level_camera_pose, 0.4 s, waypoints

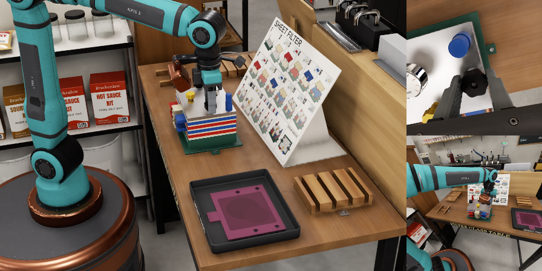R -13 765 1399, 0 100 0, 19 0 -98, 34. Camera 897, -2 52 85, 100 4 0
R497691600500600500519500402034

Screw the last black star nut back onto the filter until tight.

R497691600500600500484500401044
